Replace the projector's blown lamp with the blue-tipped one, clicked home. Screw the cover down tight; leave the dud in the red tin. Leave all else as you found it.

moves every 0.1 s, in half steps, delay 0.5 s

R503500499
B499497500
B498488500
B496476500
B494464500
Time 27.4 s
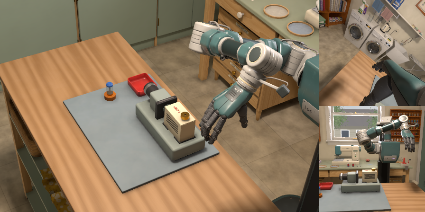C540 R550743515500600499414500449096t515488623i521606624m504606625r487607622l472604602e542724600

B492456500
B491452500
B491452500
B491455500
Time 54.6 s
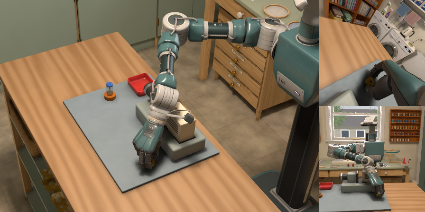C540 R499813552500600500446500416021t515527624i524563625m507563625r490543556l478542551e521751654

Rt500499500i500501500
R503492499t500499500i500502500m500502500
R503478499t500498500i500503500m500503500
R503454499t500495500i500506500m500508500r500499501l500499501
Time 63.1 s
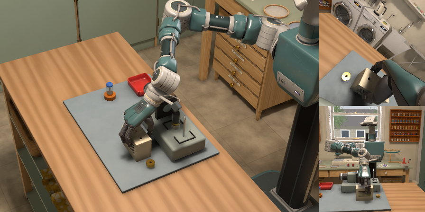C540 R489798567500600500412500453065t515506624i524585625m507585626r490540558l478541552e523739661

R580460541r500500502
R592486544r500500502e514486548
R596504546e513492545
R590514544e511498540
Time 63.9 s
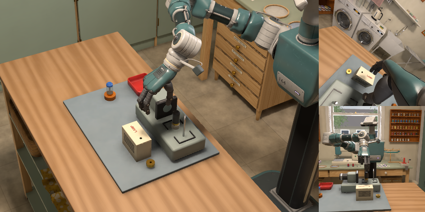C540 R509771577499600499412499453064t515507624i524586625m506586626r490540565l478539560e528727674

R504506500
hold
R503500499
hold
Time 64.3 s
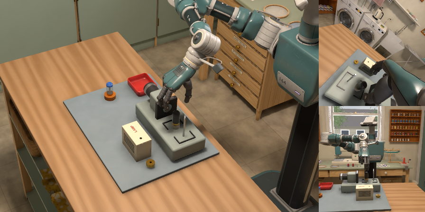C540 R520777583499600500412499453064t515507624i524586625m506586626r490540566l478539560e528729678

R503502499t500502500i500497500m500497500
R503516499t500508500i500492500m500491500
R503534499t500512500i500488500m500488500
R503542499t500511500i500495500m500495500
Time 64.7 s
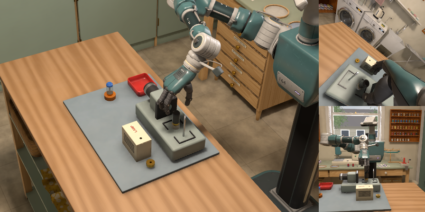C540 R520779583500600500412500453064t515507624i524586625m506586626r490540566l478539560e528729678

R504542500t500503500i500495500m500495500
R504532502t500503500
R503520499t500506499i499495500m500495499
R503510499t500501500i500499500m500499500
R503506499t499500500
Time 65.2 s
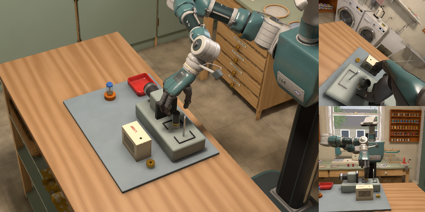C540 R520784583500600500412500452045t515516625i524576625m506576626r490540566l478539560e527732677

Rt500498500i500501500e502496501
hold
hold
hold
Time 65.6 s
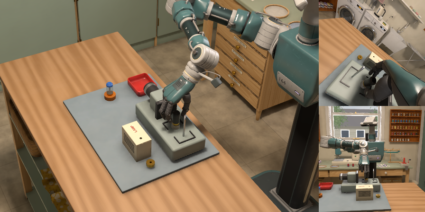C540 R520790583500600500412500453035t515522624i524572625m506572625r490540566l478539560e527735677

Rt500506500i500494500m500494500
R501500498t500511500i500488500m500488500
Rt500511500i500487500m500487500
Rt500510500i500494499m500494499
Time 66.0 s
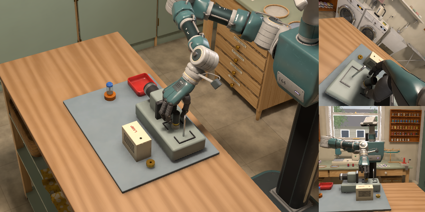C540 R520790583500600500412500453038t515520624i524573625m506573626r490540566l478539560e527734677

Rt500503499
Rt502516495i499493497m500493496r500501498l500500498
Rt503528488i498486495m499486493r500500497
Rt504535485i497483494m499483492r500500497l501500497
R503498499500500500500t504534485r500500497
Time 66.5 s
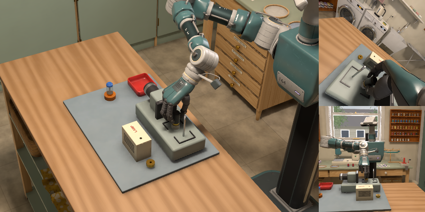C540 R520791583500600500412500453020t515527625i524562626m506562626r490540566l478539560e527734677

R501496498t504535485i497483494m500483492r500500497l501501498
R500494500r500500497l501501498
R501492498r500500497l500500498
R503488499t503535484l500500498
R503484499m499484492r500501497l500500498
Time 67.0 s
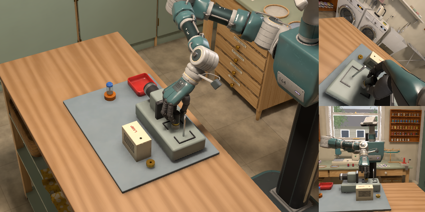C540 R520791583500600500412500452016t515530624i524560625m505561625r490540563l479539557e527734677

R503478499
R503472499l500501498
R503486499
R501494498t505534485m499482491r499501499
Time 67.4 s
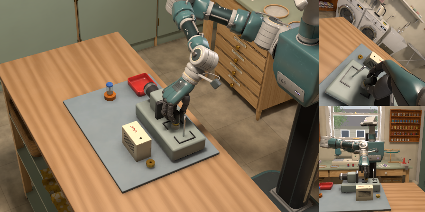C540 R520790583500600500412500453016t516529624i525560625m506560625r490540559l479540554e527734677

R503496499
hold
Rr500502499l500501499
hold
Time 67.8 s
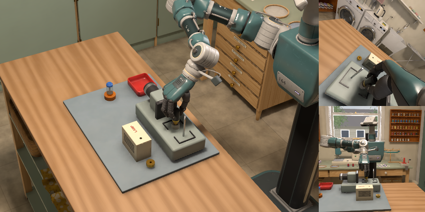C540 R520787583500600500412500453015t514530624i525560625m506561625r490541557l479541552e527733677

R503498499t505531487i495485494m498484492
R503484499t505526490i496487495m498486494
R503462499t504523492i496489496m498488495
R502434501t503520493i497490496m499490495
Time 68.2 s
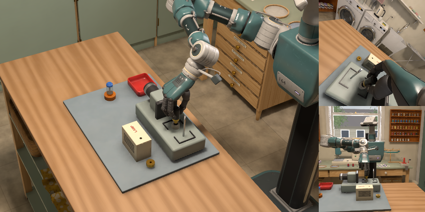C540 R520786583500600500412500453016t515530624i526560625m508561626r490542556l478541551e527733677

R501412507t503518494e514466513
R494410528496500498500t502511497i499493498m500494497e523472538
R485422555493500497500t501511497
R476454579490500493500t500511497i499494498m500495498
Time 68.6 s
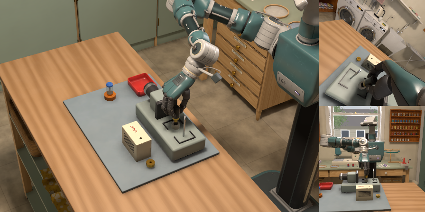C540 R520782583500600500412500453016t516530624i524561625m506561626r490543556l478542550e528731678

R472482595488500493500
R470498600486500492500
R471502601484500491500
R472506599484500491500
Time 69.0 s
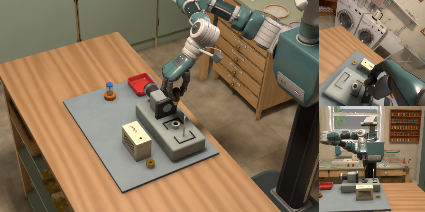C540 R518764589501600497412500452017t517529624i524561626m506561625r490543556l478542550e532727685

R470506598483502493500t499513497i499493498
R470506600483502493500
R470510600484500491500t500514496m500494498
R471524596486500492500t501515496i499493498
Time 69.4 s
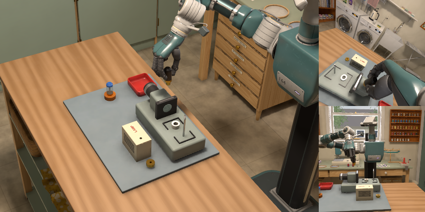C540 R511762610508599486412500452018t516529624i523561625m506561625r490543556l478542550e542738708

R473538591490500493500
R479556578493500497500t501514496m500493497
R484574561494500498500e551532524
R490588539e539528517
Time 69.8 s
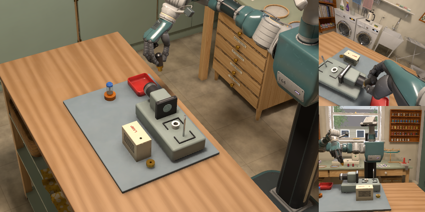C540 R504764632514595474412500453018t515529624i524561625m506561625r490543556l478542550e557750723

R495592522
R500576509
R503554503
R503528499
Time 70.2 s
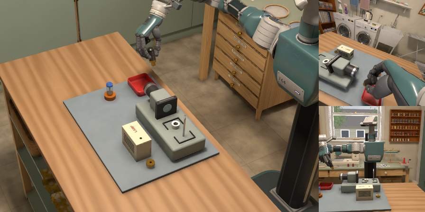C540 R499776649518593467412500453017t515529624i524561625m506562625r490543556l478542550e569757731

R503512499
R503504499
hold
hold
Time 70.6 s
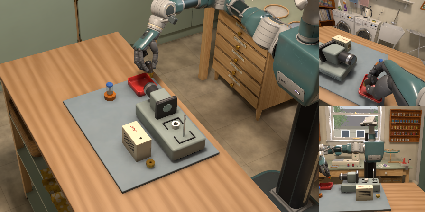C540 R498793652518593467412500452017t515529624i524561625m506561625r490543556l478542550e573760732

hold
R491510490t500511497i499494498m500495498
R481524483t500509497i499495498
R486534487t500507498i499495499m501496499
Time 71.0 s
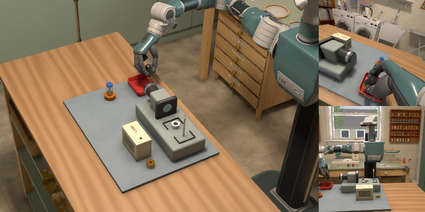C540 R498795652518593467412500453017t515529624i524561625m506561625r490543556l478542550e574760733

R495536496t500507498i499496499m501497499r500499501l500500501
R503528499t500506499i499497499l501499501
R502518501r500499502l501499502
R499514508t501505499m500497499
R495512515r500500502l500499502
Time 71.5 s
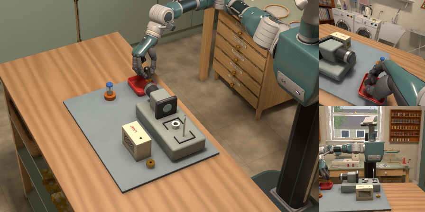C540 R495798650518593467412501452018t515529624i524561625m506562625r490543556l478542550e571758731

R492512518i499498500
R492514518r500499501
R495516517r500499501l501500501
R495518515
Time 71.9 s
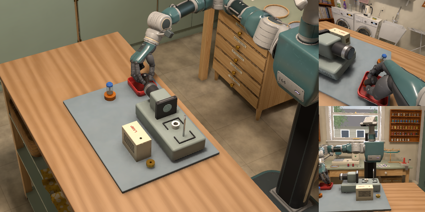C540 R494804650518593467412500453019t514528624i524561625m507562626r490542557l478541552e571758731

R496516509
R498512506r500500501
R500508504
R500504504
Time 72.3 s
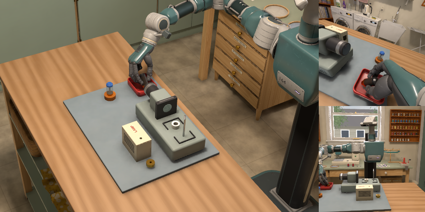C540 R492807654518593467412500453019t515528624i524562626m507562626r490542559l478540554e571758731

hold
hold
hold
Rt500503499i500498499m500499499
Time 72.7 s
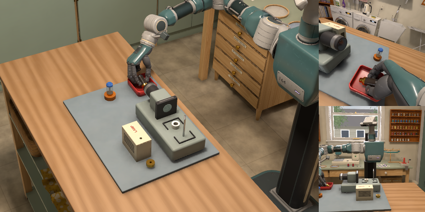C540 R491810657518593467412500453020t515527624i524562626m507562626r490541560l479540554e571758731

Rt500501500i500499500m500499500
Rt500499500i500501500m500501500
R503498497t500498500i500502500m500502500
R503488497t500498500i500503500m500503500
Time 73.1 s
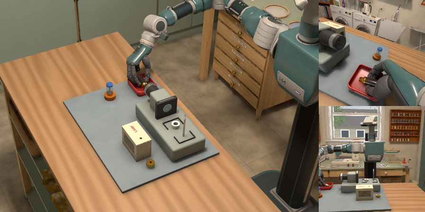C540 R491811657518593467412500453020t515527624i524562626m507562626r490541560l479540554e571758731

R503472499t500497500i500503500m500503500
R501444498503500503500t500493500i500509500m500510500r500500502l500500502e506506502
R498422495507500505500t500488500i500513499m500514499r500499503e496502498
R480414480516500509500t500491500i500512499r500498503l500500503e468490484
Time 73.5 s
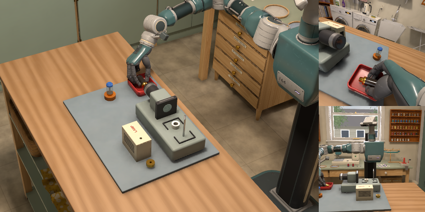C540 R491811657518593467412500453023t515525624i524564626m507564626r490541560l479540554e571758731

R456422466527500514500t500496500m499506499r500499503
R434450452534500517500l500500502
R422480444534500517500r500500502
R413494440527500514500l500499501
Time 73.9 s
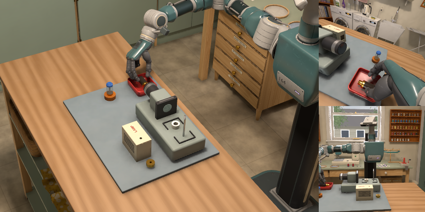C540 R490800657516594469412500453040t515518625i524573626m507574626r490541562l479540556e571759731

R414500443519500511500r500500501
R435514459510500507500
R463526475l501500501
R484524491
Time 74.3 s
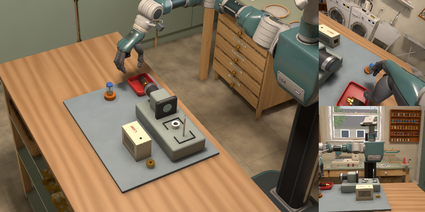C540 R477789648505599491412500453051t515514624i524580625m506579625r490540565l478540558e555751722

R496514498e499494497
R503506499e502494501
hold
hold
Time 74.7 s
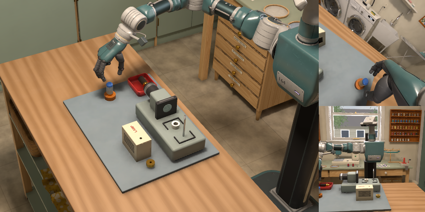C540 R462792639501600500412501453051t515514625i524580625m506580625r490540566l479539559e542747709

hold
R503512497t500505500i500495500m500495500
R505526498
R505534498t500505500i500495500m500495500
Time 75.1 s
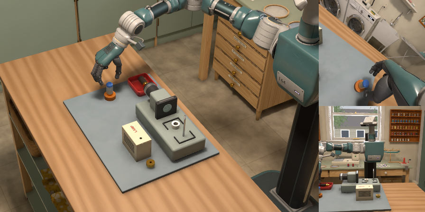C540 R461794639500600500412500453051t515514625i524580625m506580625r490540566l479539560e542746709

R503534499t500504500i500496500m500495500
R503528499t500504500i500496500m500495500
R503516499t500504500i500496500m500495500
R504506500t500505500i500496500m500495500
Rt500505500i500496500m500495500
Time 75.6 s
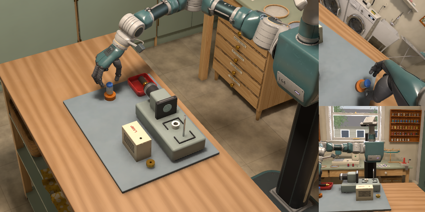C540 R461798639500600500412500453042t515518625i524576625m506575625r490540566l479539560e542747709

Rt500505500i500496500m500495500
Rt500505500i500496500m500495500
Rt500505500i500496500m500495500
Rt500500499i500496500m501500500
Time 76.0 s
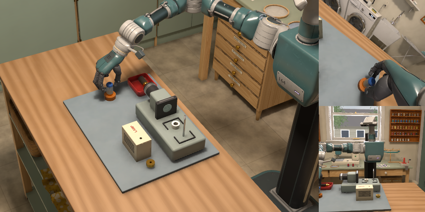C540 R461804639501600500412500453032t515523625i524571625m506569625r490540566l479539560e541748709

R503500499t500500499i500496500
Ri500496500
Rt500502500i500501500m500499500
R503498499t501508499i499499500m499496499r500500499l500500499
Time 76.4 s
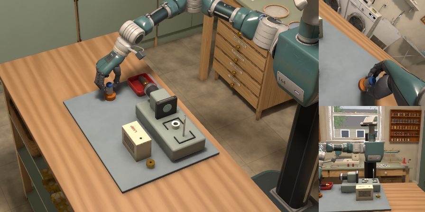C540 R461804639500600500412500453022t515528625i524566625m506564625r490540566l479539560e541748709

Rt501510498i499498499r500500497l500500497
Ri499496499m499495498
Rt500509498i499495499r500500497l500500497
Rt500510498i499494499m500494498r500500497
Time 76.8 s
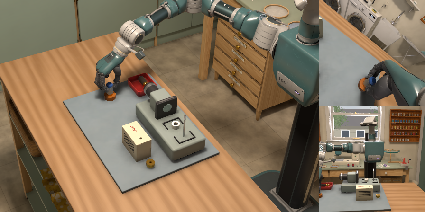C540 R461804639500600500412500453021t515527624i524562625m507564625r490540566l479539560e541748709

R503496499t500510497i499494498m500494498r500500497l501501498
R503482499t501511497r500500497l501501498
R503464499
R503434499r500501497l500500498
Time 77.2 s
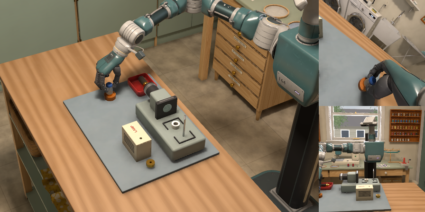C540 R461804639501600500412500453019t515529624i524563625m506563625r490540563l479540557e541748709

R503408497
R507394494l500500498
R514392489e499470493
R526398476r499501499l500501499e498468490
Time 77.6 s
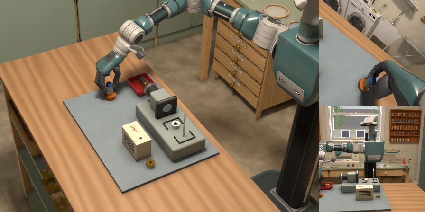C540 R461801639501600500412500453018t515529624i523562625m506563625r491540560l479540554e541748709

R540406463e495470487
R556426446e492476483
R568446434t500511497r500501499l500501499e494476484
R578468427m500494498e494478484
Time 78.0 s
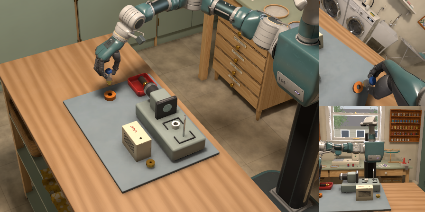C540 R462782638500600500412500453018t515529624i523562625m506563625r491541558l479540552e541743708

R581484424t501513496m500493497r500502499e491480481
R581494424t501514496i499494498e488482477
R581498424e486482472
R582498422e485478465
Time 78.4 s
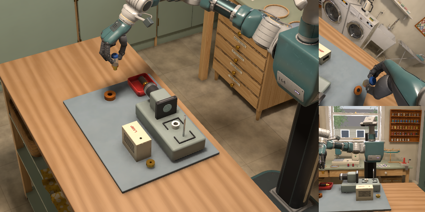C540 R471764629500600500412500453018t515529624i523562625m506563625r490541557l479541551e540737705

R582498422e483474458
R582498422e482470451
R581500424e483470444
R580512426e482474440
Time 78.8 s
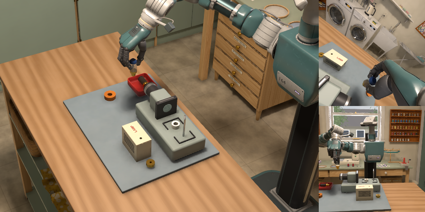C540 R488761613500600500412500453018t514530624i523562625m506563625r490543556l478542551e537732699

R573532432e482484442
R552564451e482502455
R532586472
R516580489
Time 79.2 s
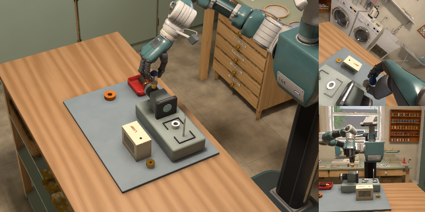C540 R506761596500600500412500453018t514530624i523562625m506563625r490543556l478542551e534725688

R506560496
R504536500
R504516500
R503504499
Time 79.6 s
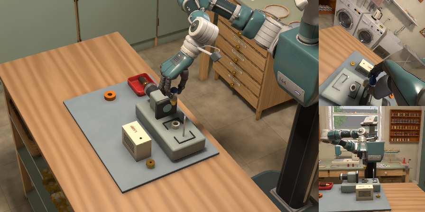C540 R519771583500600500412500453018t514530624i523562625m506563625r490543556l478542551e530725678

hold
hold
hold
R504502500
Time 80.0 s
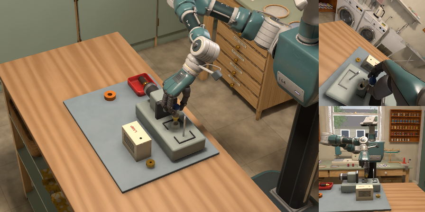C540 R520783583500600500412500453018t514530624i523562625m506563625r490543556l478542551e528729677

R504504500
R504508500
R504508500
R502508501
R502508501
